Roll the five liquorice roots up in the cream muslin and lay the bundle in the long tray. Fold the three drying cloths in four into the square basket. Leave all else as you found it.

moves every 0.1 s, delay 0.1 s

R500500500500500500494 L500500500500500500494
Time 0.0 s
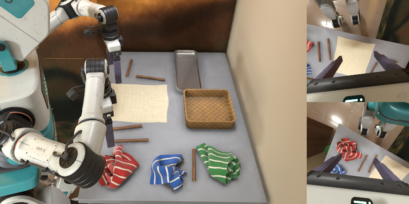C544 R459698422500600501468499595128e459642348 L459699505501600500468500595128e411650560

R504500499500503500500 L501500503500499500500
R510501499500507500488 L501501508500496500488e495497503
R516501498500509500500 L502502512500494500500e492496505
R518501498500511500494 L503502515500494500494
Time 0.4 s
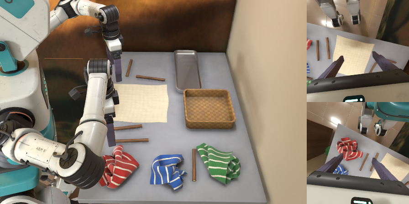C544 R462699422500600501475499597116e459643348 L459699508500600500464500593116e410650561

R519501498500512500500 L503501516500493500500
R521501498500513500494 L503502517500492500494
R522501497500514500500 L503502518500492500500
R523501497500514499494 L503502518500492500493
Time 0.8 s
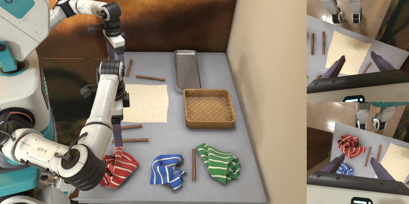C544 R471699421499600501493499600104e460644348 L461700515501600500454500589104e406650563

R524501497500515499500 L504502519500492500500
R525501497500516500494e501497503 L504502520500491500494
R526501497500516500500 L504503521500491500500
R526501498500516499494 L504503521501491500494
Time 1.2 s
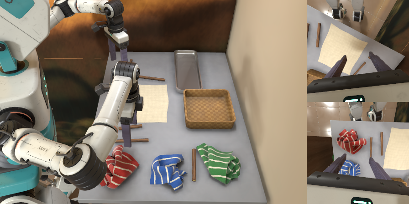C544 R482699419499600501517499599092e460644348 L462701523501600499443501582091e403651566

R527502497499517499500 L504503521501490500500
R528502497500517500494 L504503522500490500494
R527501497500517500500 L504504522500490500500
R528501497500518499494 L504505522500490500494
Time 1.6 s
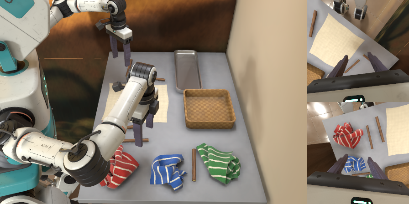C544 R494700418499600501542500591080e462644351 L464702533500600500431500573079e401652568

R528502497500518499500 L504506521500490500500
R528503497500518499494 L504507521500490500494
R527503497500517499500 L504508521501490500500
R527504497500517500494 L504509521501490500494
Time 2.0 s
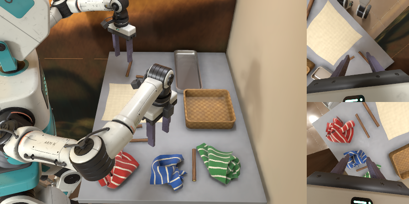C544 R506701417500600500565500576068e464645355 L466705542500600500421500561067e398654570

R526507497500518500500 L504510520500490500500
R526509497500518499494e506500512 L504511519500490500493
R525510497499517499500e505500512 L504511518500490500500
R524512497500517499494 L503512518500490500494
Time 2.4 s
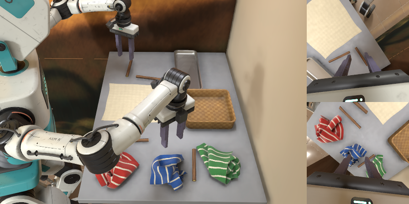C544 R518704415499600500583500556056e467645360 L468710551500600500412500548054e397656571

R523515498500516499500 L503513517500491500500
R523515497500516500494 L503513516501491499494
R521516498500515500500 L503513514501491499500
R519517498500515499494 L502512513500491500494
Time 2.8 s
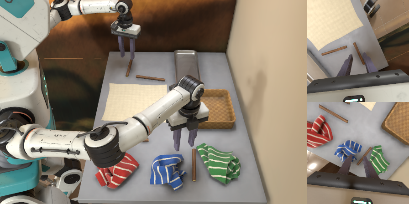C544 R528711414499600500594501533044e470648366 L469715558500600500406500535042e396659572

R518516498500514499500 L502512511500492500500
R516516498500513499494 L502512509500493500500
R514516498500512499500 L501511507500493500500
R513515499500512500500 L500510503500493500500
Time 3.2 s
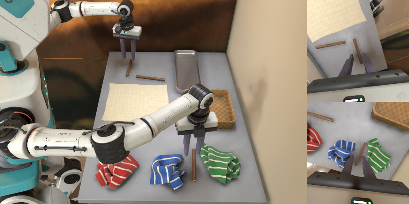C544 R535718413500600500599500513032e473652371 L470721563500600500403500524036e396661573

R509514499500511500500 L500510501500494500500
R503513500500510499500 L500509500500495500500e500499500
R500511500500509499500 L500507500500495500500
R500508500500507500500 L500505499500495500500
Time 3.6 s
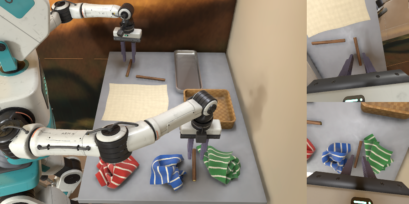C544 R538724413500600500600500496032e474655374 L470725563500600500401500515036e396662573

R500505500500505500500 L500504499500497500500
hold
R500501500 L500500500
hold
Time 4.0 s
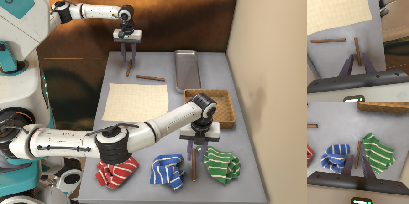C544 R538726412500600500600500490032e474656373 L470726563500600500401500511036e396662573

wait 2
R500503500 L500504500
R499507500 L499508500
R499511499 L499511499
R499512499 L499511499
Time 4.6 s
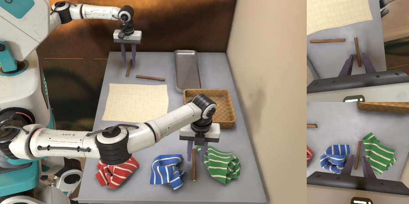C544 R538728413500600500600500490032e474657373 L470728563500600500401500511036e396663573

R500512499 L499511500
R500511499 L500511500
R500510499 L500510500
R500508500 L500508500
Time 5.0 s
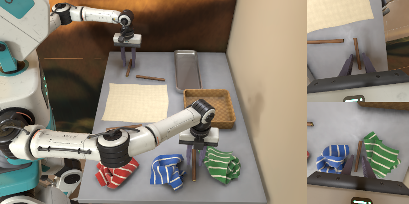C544 R538733412500600500600500490032e475660372 L470733563500600500401500511036e395665573

R500504500 L500504500
hold
R500500500500500500496 L500500500500500500496
hold
hold
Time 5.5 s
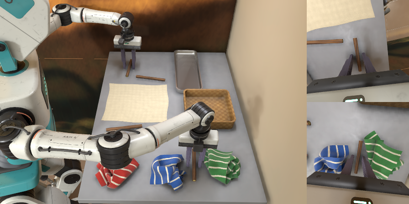C544 R538735412500600500600500490032e475660372 L470735563500600500401500511036e395666573

hold
R500499500500500500496
L500500500500500500496
R500500500500500500496
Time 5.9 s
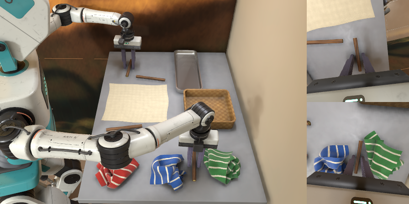C544 R538735412500600500600500490024e475660372 L470735563500600500401500511032e395666573

L500500500500500500496
R500500500500500500496
L500500500500500500496
R500500500500500500496
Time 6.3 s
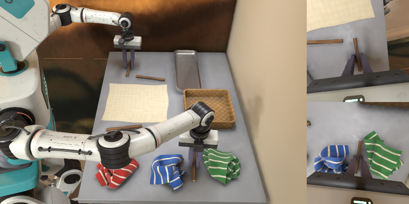C544 R538735412500600500600500490016e475660372 L470735563500600500401500511024e395666573

L500500500500500500496
hold
L500500500500500500496
R500500500500500500496
hold
